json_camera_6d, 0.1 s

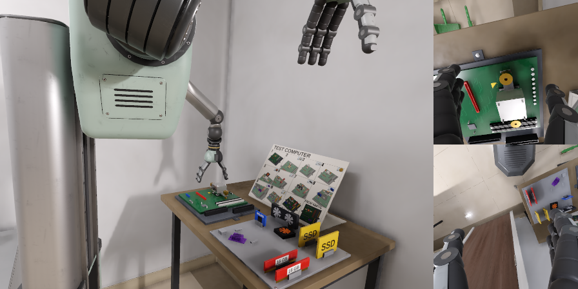R 207 -163 448, -5 98 17, -20 -18 96, 126, tips 0 -75 145, 23 74 147, 0 74 147, -23 74 147. L -21 169 1321, -4 98 19, 96 -1 28, 126, tips 0 73 146, 23 -75 146, 0 -73 147, -23 -75 146. Base. Camera 482, 5 -98 -18
{"right": {"position": [0.207, -0.163, 0.448], "rotation": [-0.978, -0.013, -0.208, -0.202, -0.181, 0.962], "gripper": 0.126, "thumb": [0.000, -0.075, 0.145], "index": [0.023, 0.074, 0.147], "middle": [0.000, 0.074, 0.147], "ring": [-0.023, 0.074, 0.147]}, "left": {"position": [-0.021, 0.169, 1.321], "rotation": [-0.281, -0.191, 0.940, 0.959, -0.012, 0.284], "gripper": 0.126, "thumb": [0.000, 0.073, 0.146], "index": [0.023, -0.075, 0.146], "middle": [0.000, -0.073, 0.147], "ring": [-0.023, -0.075, 0.146]}, "base": [0.000, 0.000, 0.000]}

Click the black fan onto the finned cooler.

{"right": {"position": [0.208, -0.163, 0.448], "rotation": [-0.978, -0.013, -0.208, -0.202, -0.182, 0.962], "gripper": 0.126, "thumb": [0.000, -0.075, 0.145], "index": [0.023, 0.074, 0.147], "middle": [0.000, 0.074, 0.147], "ring": [-0.023, 0.074, 0.147]}, "left": {"position": [-0.021, 0.168, 1.321], "rotation": [-0.281, -0.191, 0.940, 0.959, -0.012, 0.284], "gripper": 0.126, "thumb": [0.000, 0.070, 0.145], "index": [0.023, -0.072, 0.146], "middle": [0.000, -0.072, 0.146], "ring": [-0.023, -0.072, 0.146]}, "base": [0.000, 0.000, 0.000]}
